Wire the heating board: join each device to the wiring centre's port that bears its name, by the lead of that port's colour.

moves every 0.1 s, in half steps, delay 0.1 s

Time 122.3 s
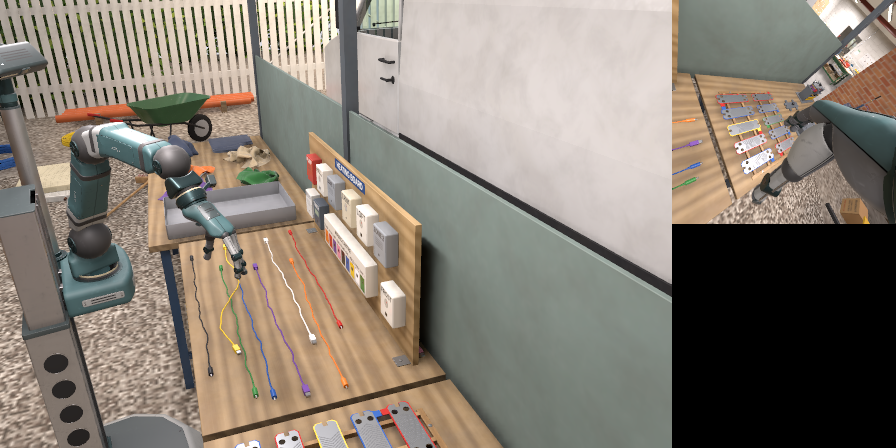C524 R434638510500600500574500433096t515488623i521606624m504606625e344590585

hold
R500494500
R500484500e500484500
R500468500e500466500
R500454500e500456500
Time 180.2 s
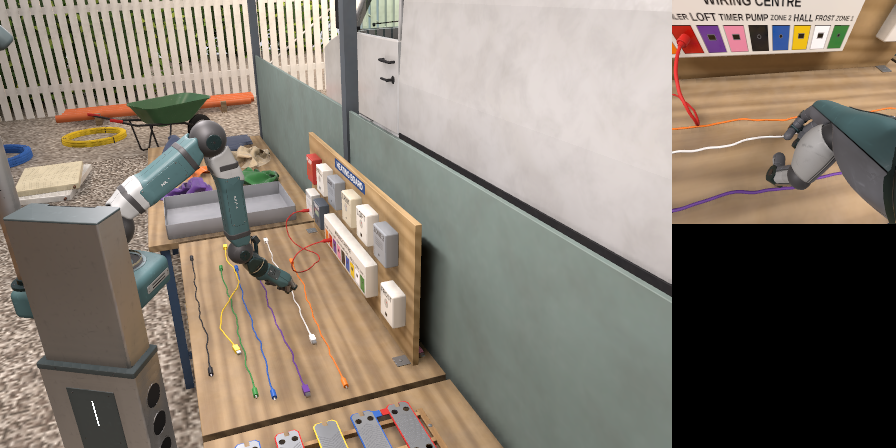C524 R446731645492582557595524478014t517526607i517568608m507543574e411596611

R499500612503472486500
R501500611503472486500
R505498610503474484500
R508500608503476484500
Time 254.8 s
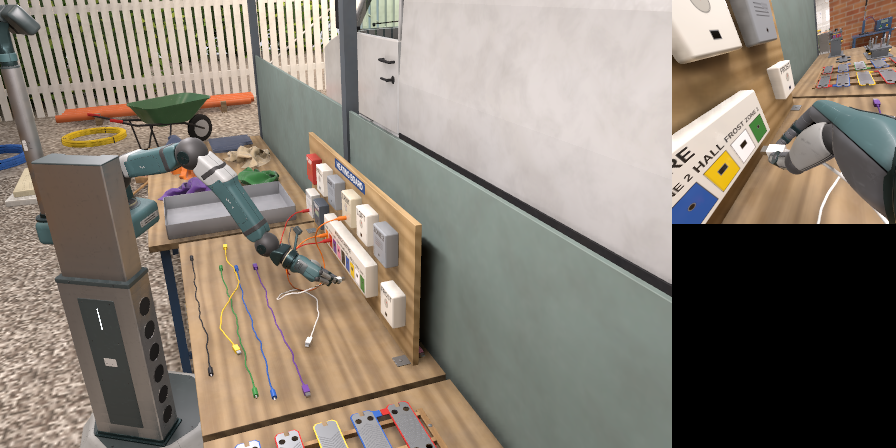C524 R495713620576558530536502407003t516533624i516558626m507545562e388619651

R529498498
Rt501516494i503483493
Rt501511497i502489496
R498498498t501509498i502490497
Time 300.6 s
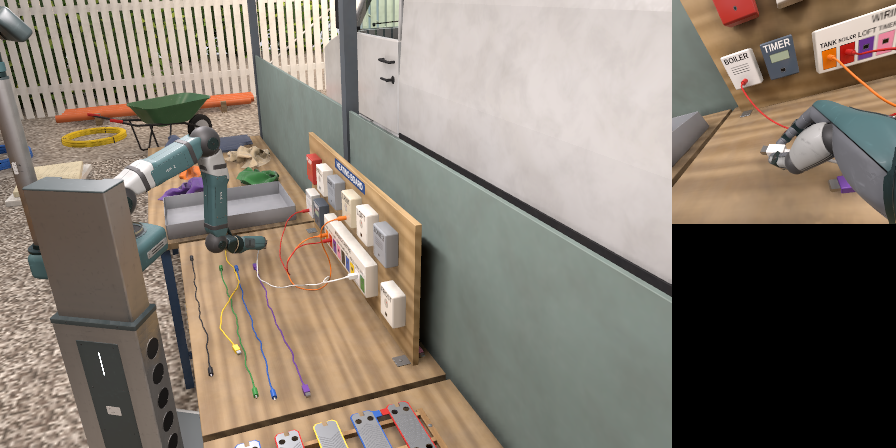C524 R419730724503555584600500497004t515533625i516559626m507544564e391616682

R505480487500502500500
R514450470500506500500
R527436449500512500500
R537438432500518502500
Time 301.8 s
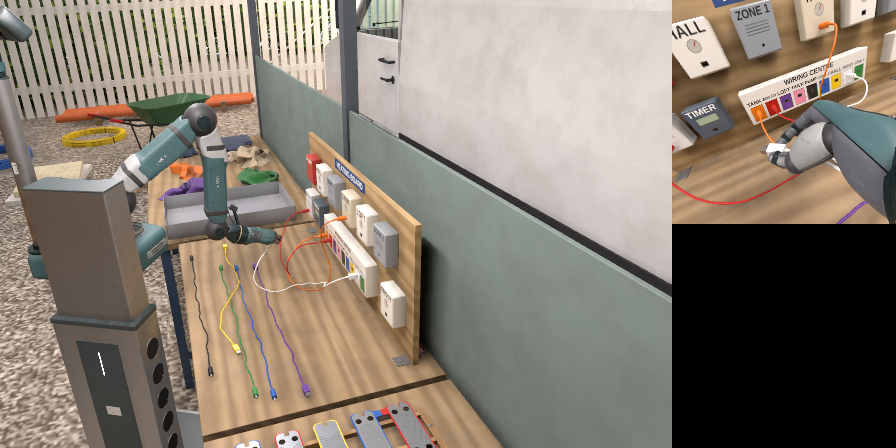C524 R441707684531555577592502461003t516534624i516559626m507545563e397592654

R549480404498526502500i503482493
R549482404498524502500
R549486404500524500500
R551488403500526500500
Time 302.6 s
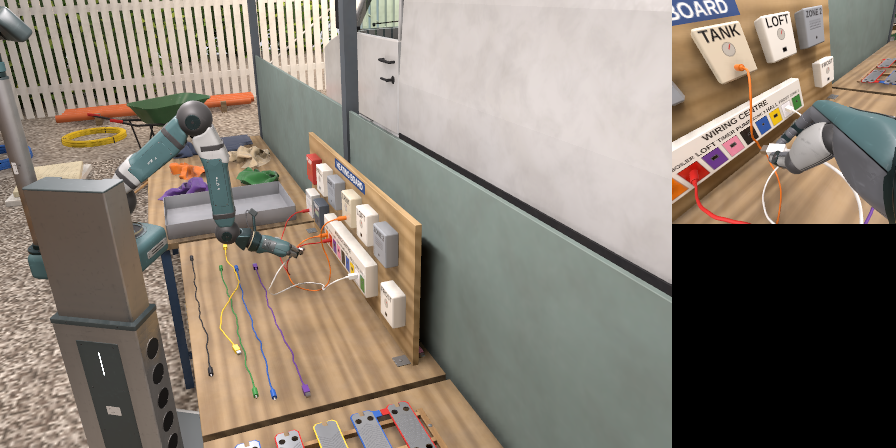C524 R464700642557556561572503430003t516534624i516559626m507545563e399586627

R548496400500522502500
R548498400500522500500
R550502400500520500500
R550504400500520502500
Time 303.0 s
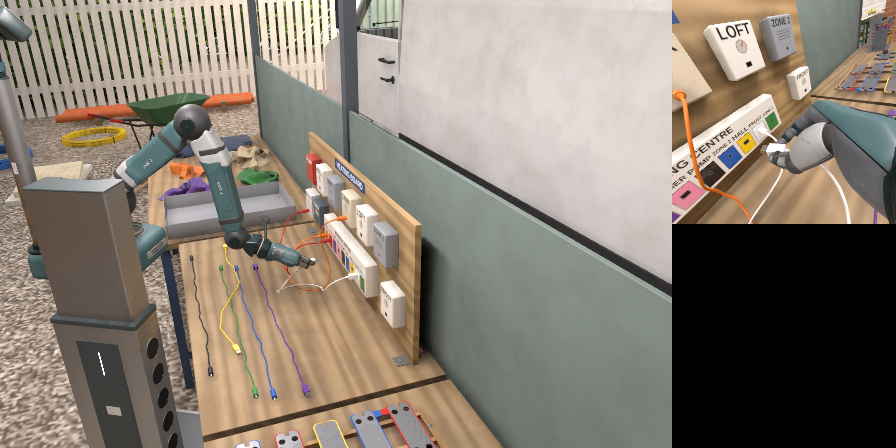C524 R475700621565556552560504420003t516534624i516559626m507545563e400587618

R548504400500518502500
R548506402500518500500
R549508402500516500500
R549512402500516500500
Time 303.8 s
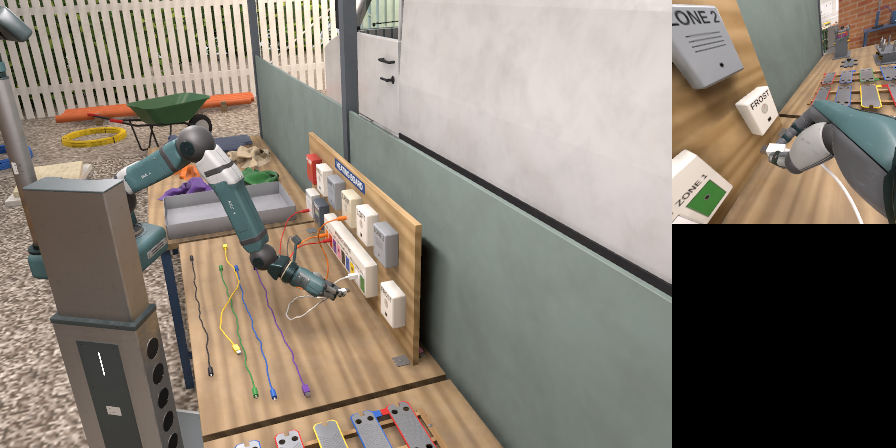C524 R496704583574556537541505409003t516534624i516559626m507545563e404597603

R551528415500510500500
R550526429500508500500
R548522449
R546516469
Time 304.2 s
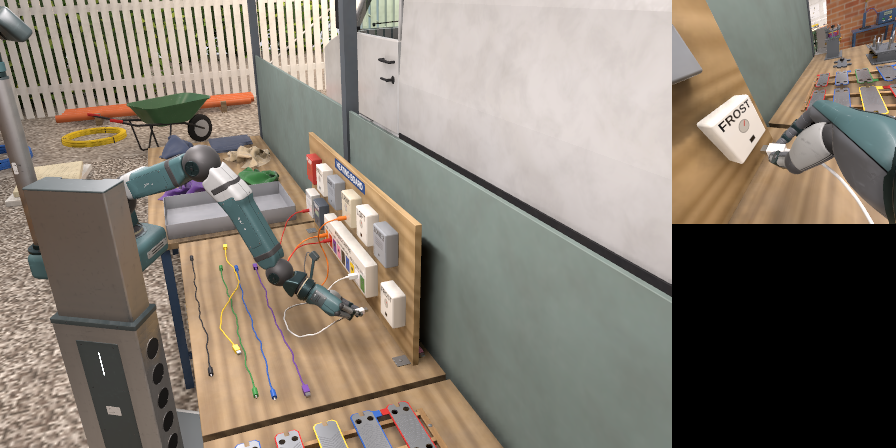C524 R509711567576556532535506406003t516534624i516559626m507545563e409610595

R532510482498500500500
hold
Rt502516495i502485494
Rt501510497i501490497
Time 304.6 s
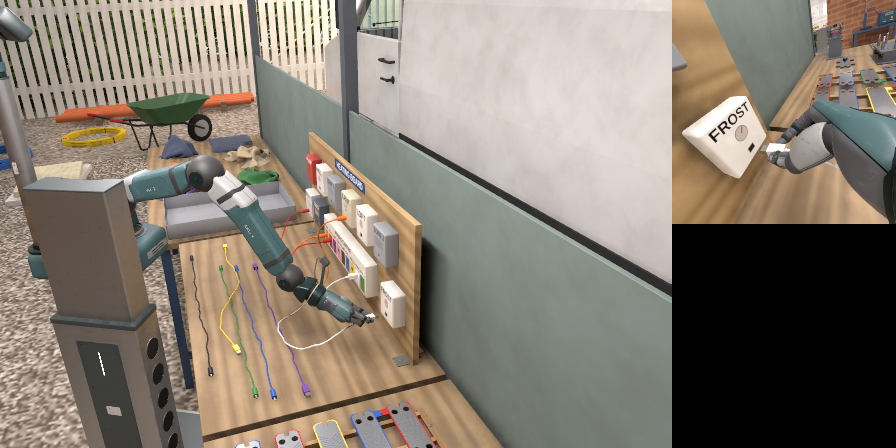C524 R513712564576557531535505406003t516534624i516559626m507545563e410614594

Rt501508498i501492498
hold
R500500500
hold
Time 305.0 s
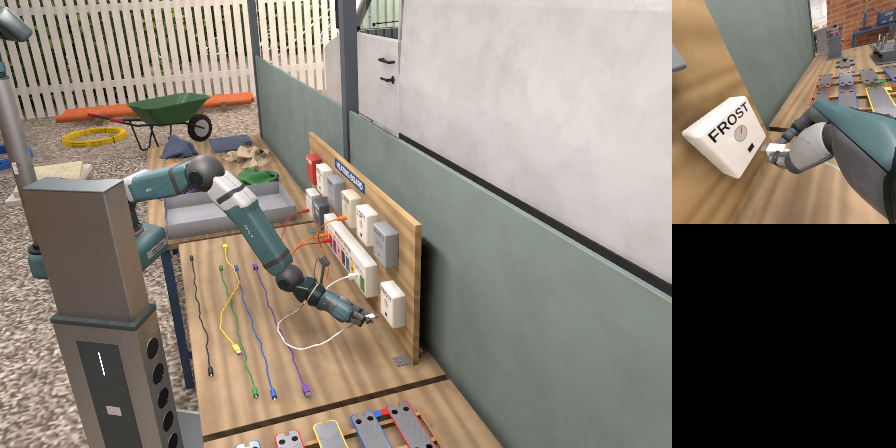C524 R513712564576556531535505406004t516534624i515560626m507545563e410614594

hold
R507498504496498499500
R519496508492494500500
R522494511490492500500
R520496510492494500500
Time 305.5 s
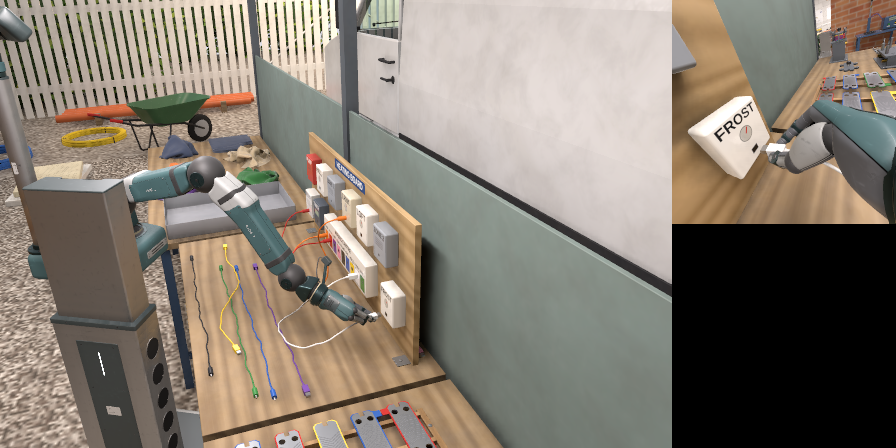C524 R516711566575558531538501408004t517534624i515560626m507545563e411616595

R515498505494496501500
R510502500
R508504500
R506506499
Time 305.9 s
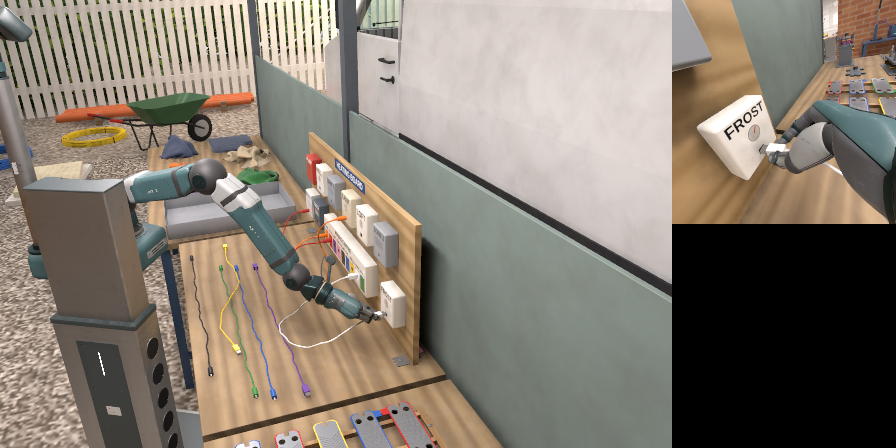C524 R518712566574559531540498408004t517534624i515560626m507545563e412617595

R504506499
R503502497
R505498497
R508498502500500500500
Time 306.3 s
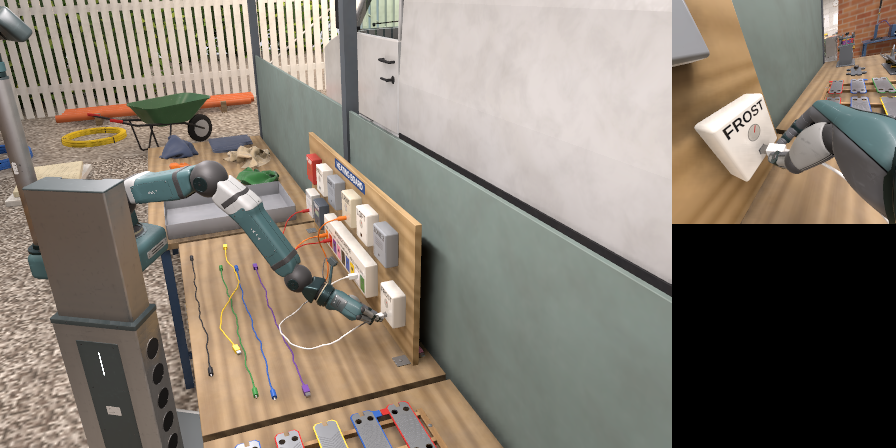C524 R519712566574559531540498408004t516534624i515560626m507545563e412619595

R509498506
R507498508t501509497i502490496
R507498508t501511497i502488496
Rt502513496i503486495
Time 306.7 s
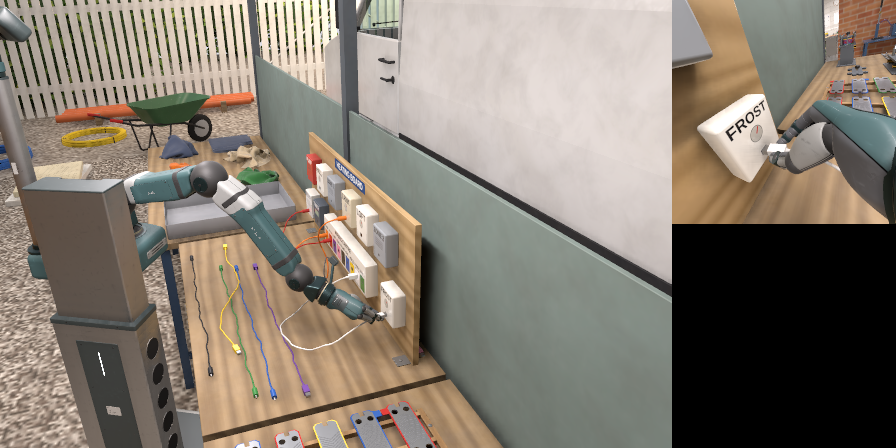C524 R520712566574559532540499408003t515534624i516560626m507545563e412619595

R505500503500500500500t502514495i502484494
Rt503516495i503482494
Rt503517494i503480493
hold
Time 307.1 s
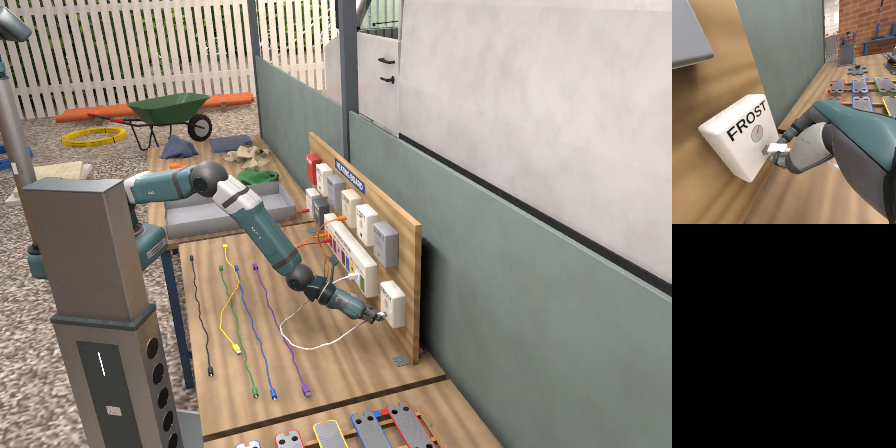C524 R520712566574559532540499408002t515535624i515560626m507545563e412619595

hold
R503500503t503515495i503482493
R503500505t503513496i503485495
R503500507t502511497i502487496
R502500509t502509497i502488496
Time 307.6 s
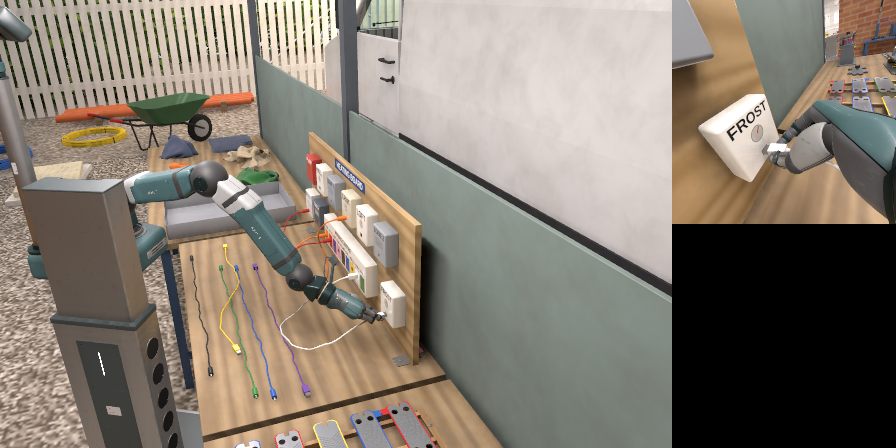C524 R520712567574559532540499408003t516535624i516560626m507545563e412619595

R504500511498498500500t502508498i502489497
R504502511t502507498i502490497
R506502511
Rt501506498i501490497
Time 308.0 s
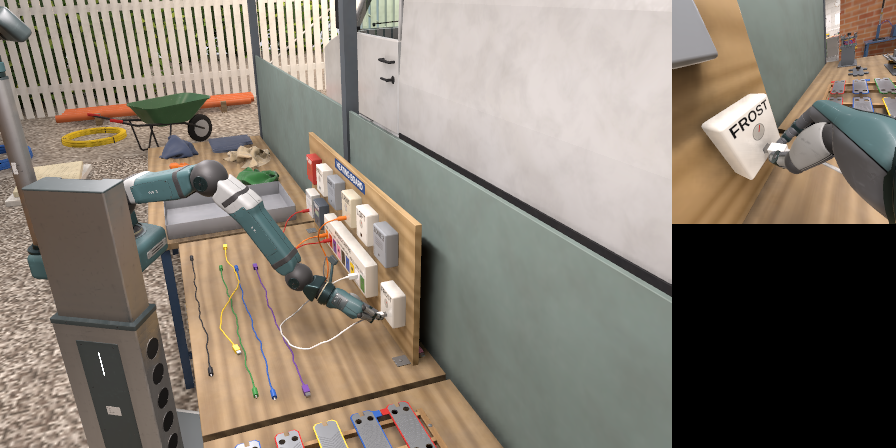C524 R520712567574559532541498409003t516534624i516561626m507545563e412618595

Ri501491497
hold
hold
hold
Rt501509498i502489497m500500501
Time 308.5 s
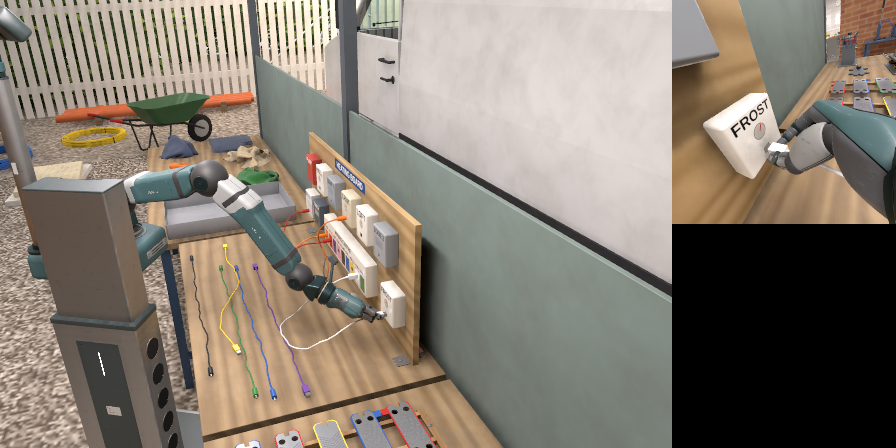C524 R520712568574559532541498409004t516534624i515560626m507545563e412619596

Rt501516495i503482494m500500502
R507500506t502522492i504476490m500500501
R507498508
R509502508i503475489m500500499
R512504509
R512500511i498475489
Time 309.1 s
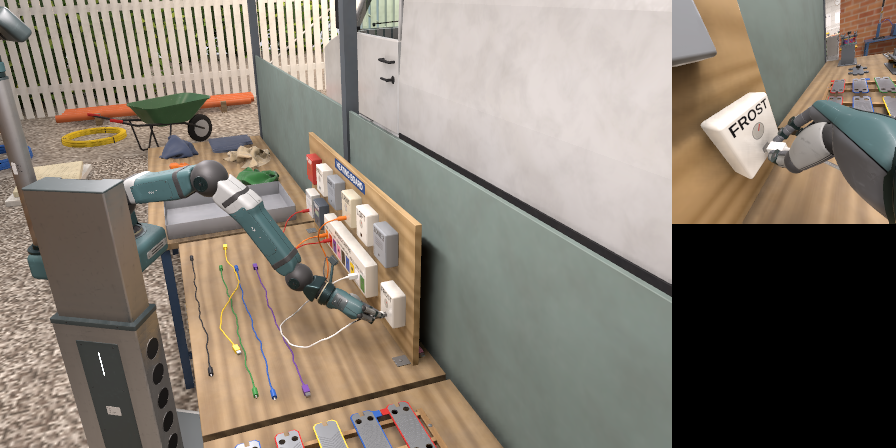C524 R520712567574559532541499409002t518535624i523560626m507545564e412619595

R510498510
Rt503521492
R507502508500500500500
hold
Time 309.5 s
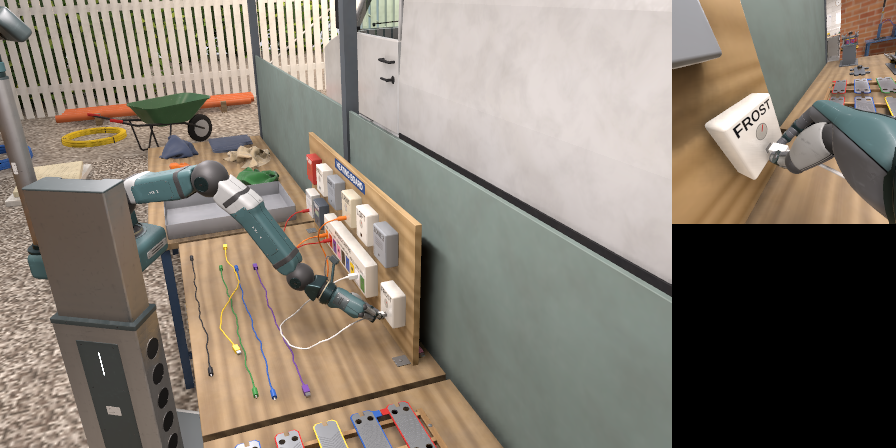C524 R521712568574559532541498409002t515535624i515560626m507545563e412619596

R505502505
hold
hold
R502502502t503517494i503482493
R498500500t501506498i501494498
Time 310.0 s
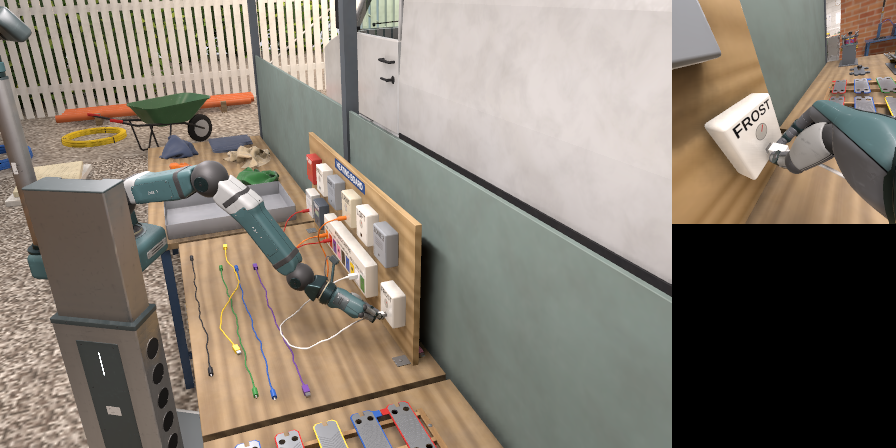C524 R521712568574559532541498409002t516535624i515560626m507545563e412619596

Rt500499500i500501500
Rt500497500i500503500
Rt500496500i500504500
R498500500
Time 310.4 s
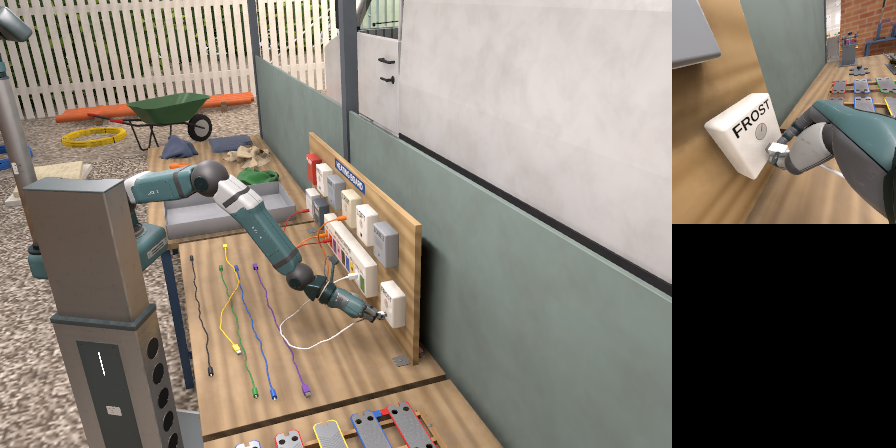C524 R521712568574559532541498409006t516532624i515563626m507545563e412619596

R490502498
R483502494500502500500m500499504
R481502494t500499500
R481504494500502500500m500498506
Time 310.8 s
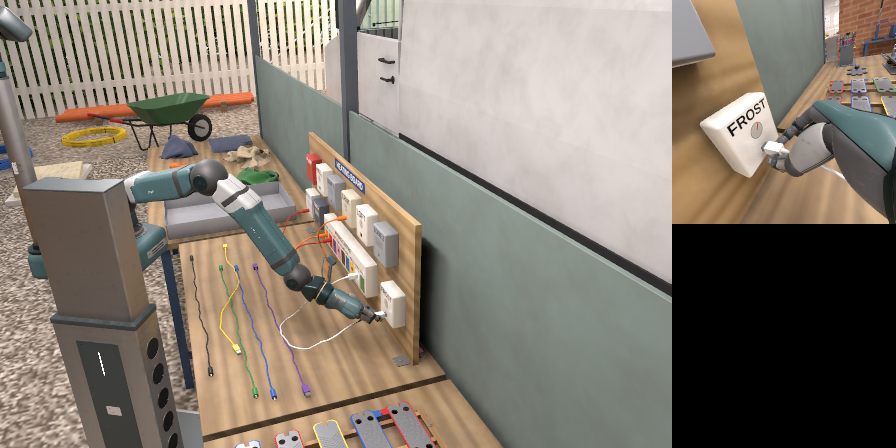C524 R518712567574559532540498408009t516530624i515565626m507544565e412618595

R481504494m499500506
R480504496500502500500m499500505
R488500497m499501504
hold
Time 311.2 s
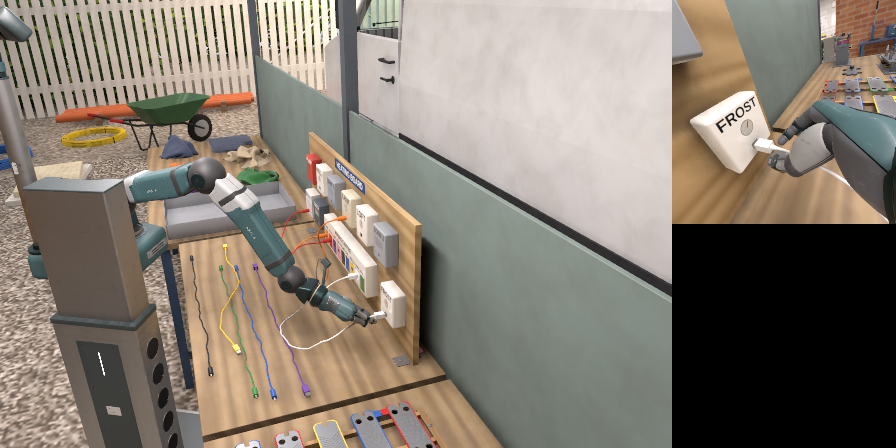C524 R514713566575559531539498408010t516529624i515565626m506543572e411616594

R500500502m500500502
hold
Rt499504500i500494499m500500501
R502498500
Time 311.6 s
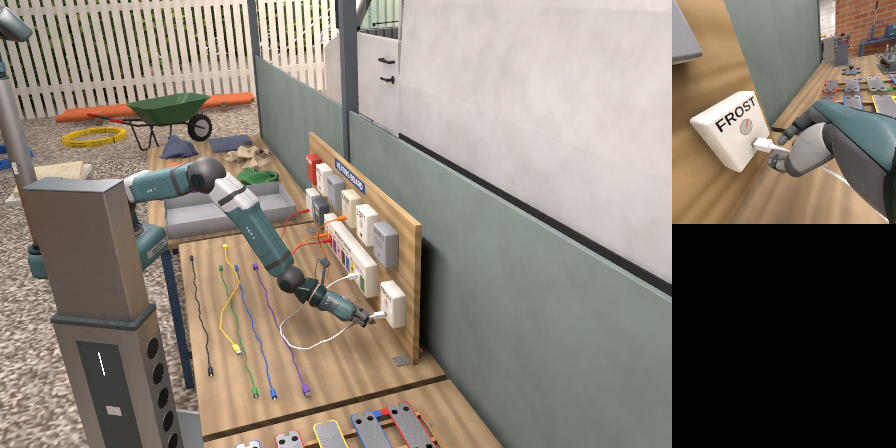C524 R514713566575559531539498408010t515529624i515565626m506543574e411616594

R504498499t500504500i500494500
Rt500504500i500496500
Rt500504500i500496500
Ri501495500
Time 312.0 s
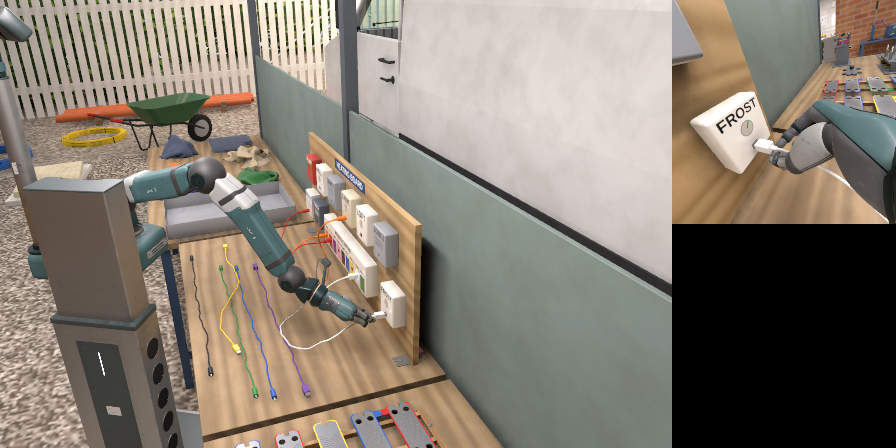C524 R515713566575559531539498408001t515534624i516558625m506543574e411616594

Rt500504500i500495500
Rt500504500i500495500
Rt500504500i500499500
R506500501t501504499i501494498
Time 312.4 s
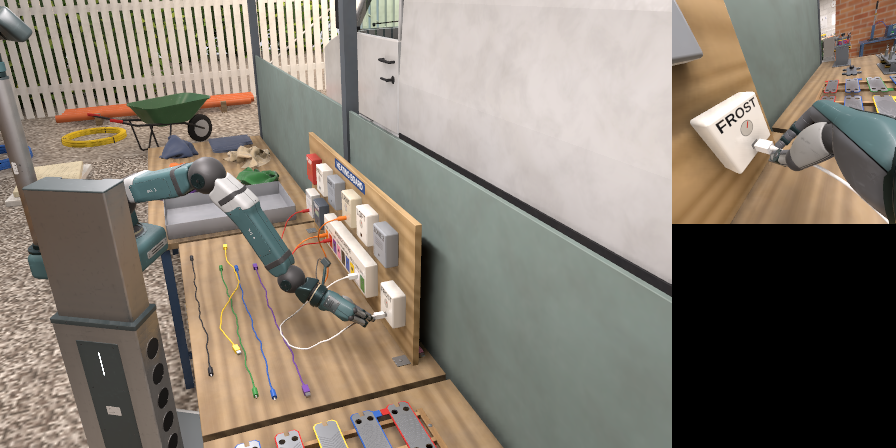C524 R514713566575559531539498408000t515537625i516555626m506543574e411616594

R513500505500498500500t501512496i502486495m500500498
R517500508t503519493i504479492m500500497
R519500508t503523490i504476489
R523500509m500500497
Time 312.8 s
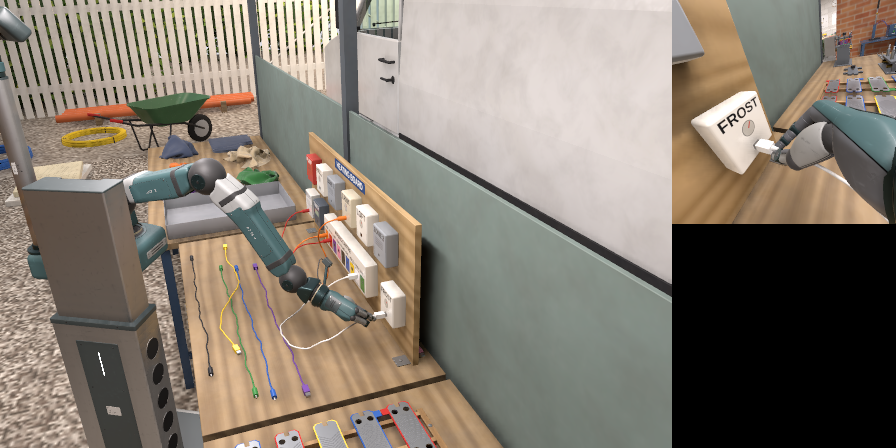C524 R516713566574559531539499408000t514538624i516553626m506543572e411617595

R526500512500498500500m500500497
R529498516m500500497
R531498519498496498500i504478490m500500497
R532496521
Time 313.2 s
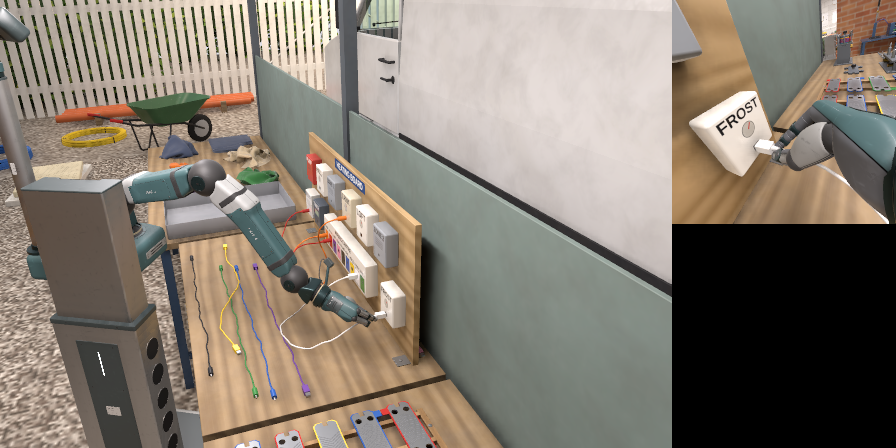C524 R517713566574559531540499408000t513539624i517552625m506543568e412618594

R526496520m500500497
R524496520
R523498517m500500497
R512496511
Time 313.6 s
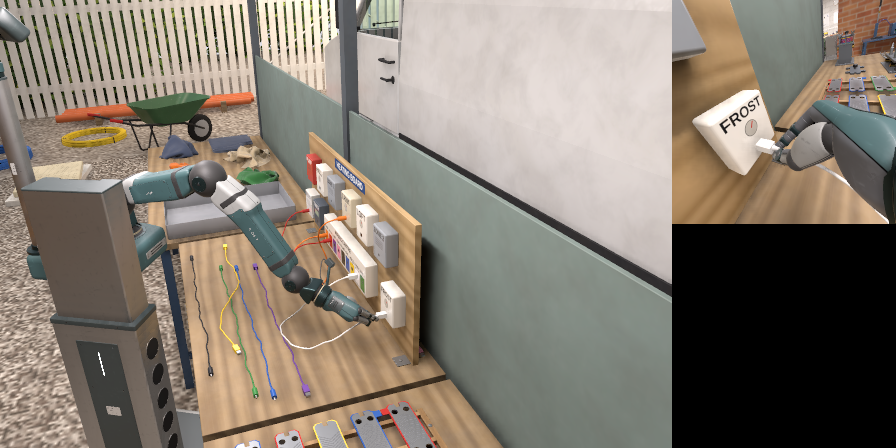C524 R517714566574559532540499408000t512540623i516553626m506543565e412618595

R503496503498500500500
R498494502m500501499
R495494503500500498500
R498496502
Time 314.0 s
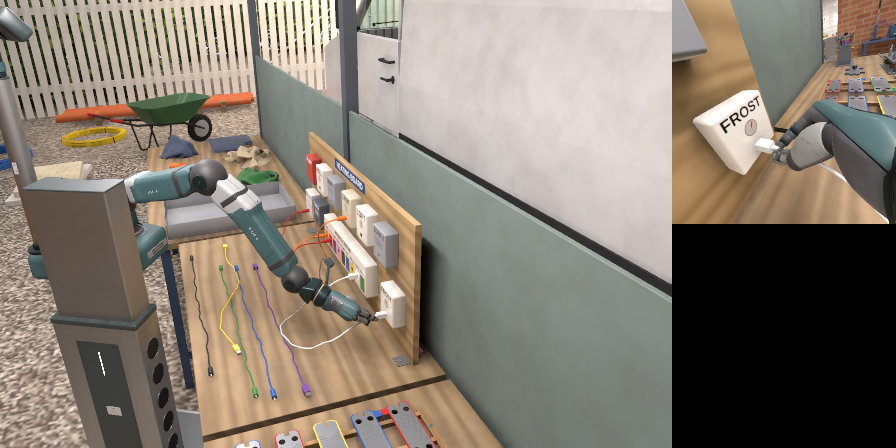C524 R517713566574559531540498408000t513540623i516553626m506544564e412618595

R498496502500500500500
R498496502
hold
hold
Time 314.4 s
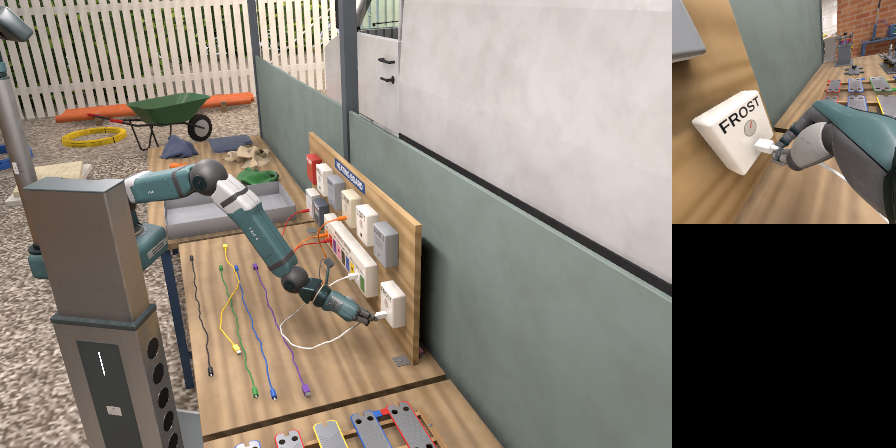C524 R517713566575559531540498408000t513540623i516553626m506544563e412618595

R496494501t504520492
Rt503513495i502486493m500500502
Rt502498499i500502498m500499507
R494490501t502488501i499514500m500499506
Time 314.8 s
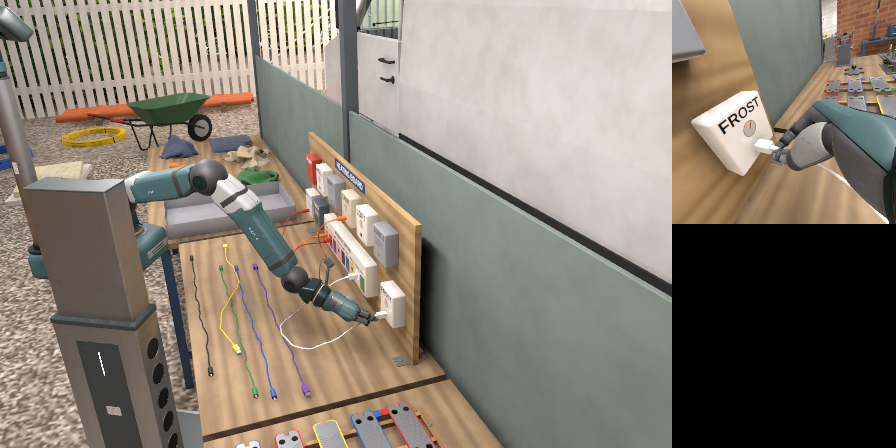C524 R517713566574559531540498408000t514539624i516553625m506544564e411617595

R485476501500500502500t501487500i499516500m500499508
R474462505497498505500t501487501i499515501m500500505
R457458521493494513500t500494500i499506500m500499503
R438460540492490517500t500499500i499501500m500500502
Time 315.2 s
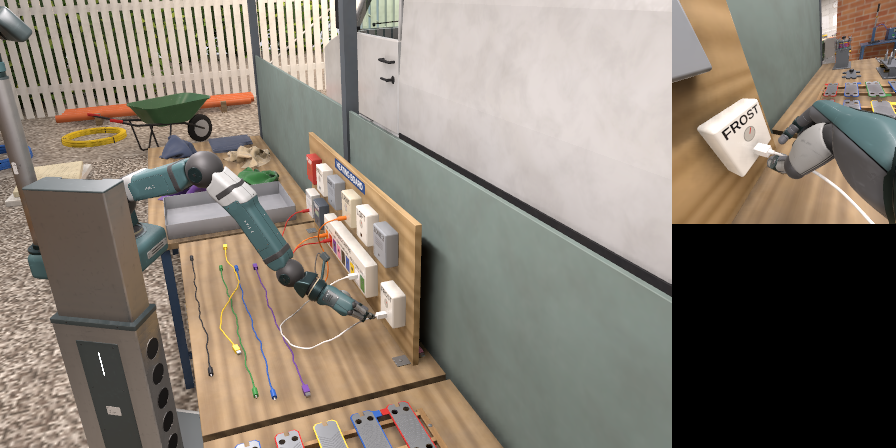C524 R513708566573562531540498409015t515526624i516568625m506543573e410612595

R426474560492486519500
R423494574492484519500i500499500
R427508583490482518500
R432512588490480516500
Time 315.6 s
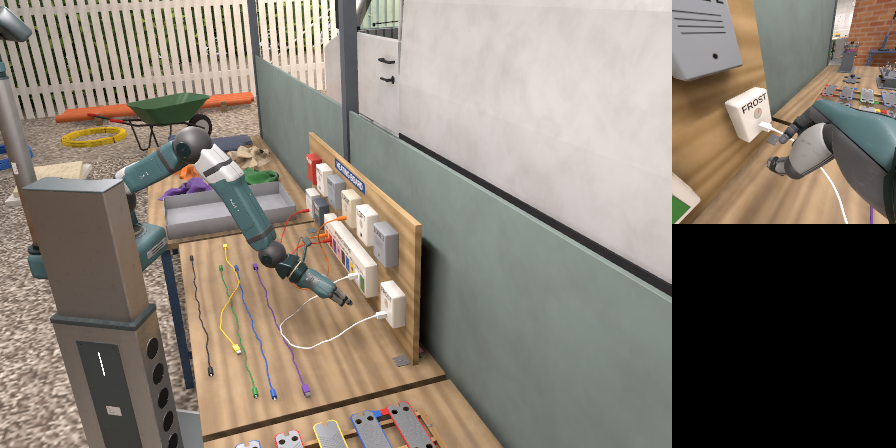C524 R495705581559573533551498414014t515526624i515568625m506543574e402594601

R434514590491478514500i500499500
R433516592493478513500
R435516594493478513500
R439514595494476511500
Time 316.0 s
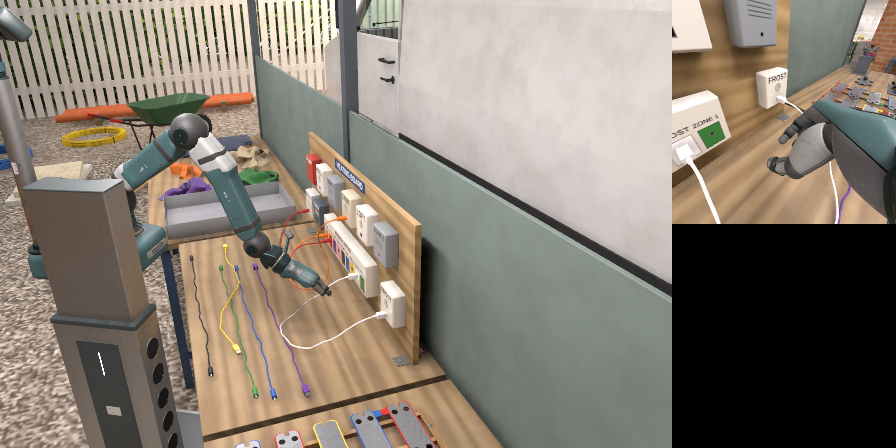C524 R482708597548580536562498422014t515526624i515568625m506543574e400589606

R439514595492476510500
R439514593492474509500
R441514596492474509500
R440514598492472509500
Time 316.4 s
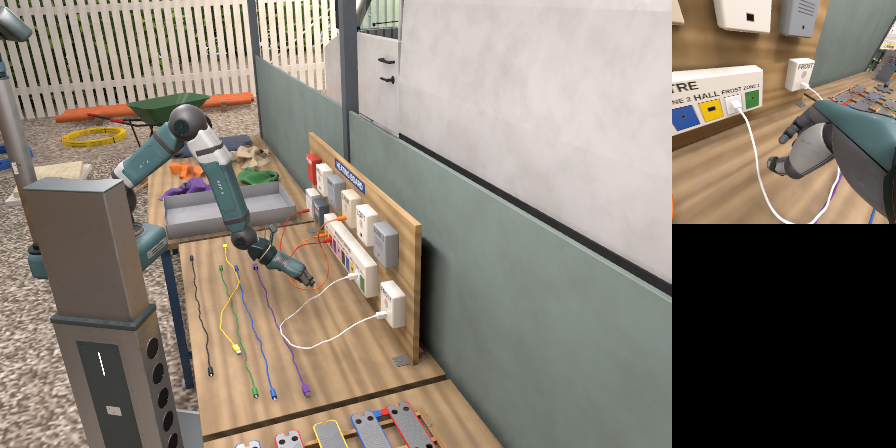C524 R468711616536585539575498434014t515526624i515568625m506543574e398585614

R440512598492472507500
R442510598492470507500
R442510600492468507500
R442512600493468505500
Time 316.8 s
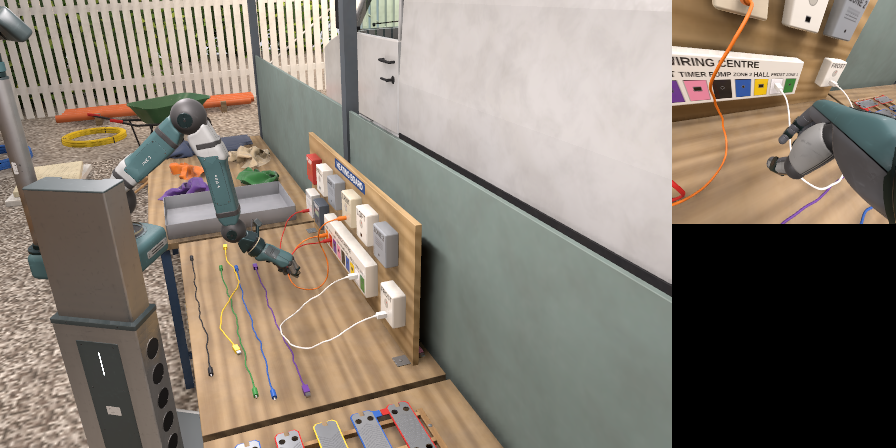C524 R453714638522589540589498454014t515526624i515568625m506543574e396583626

R442512600493468505500
R442512600493466505500
R442512600493464503500
R439512602493464503500
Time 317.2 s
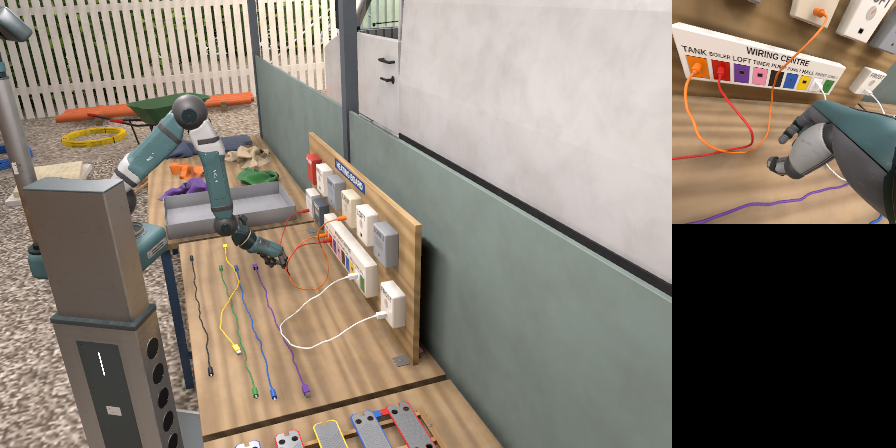C524 R442716655511592538597499474014t515526624i515568625m506543574e395582635

R441514602493464503500
R442518600494462501500
R444526600492462500500
R445532597492462500500
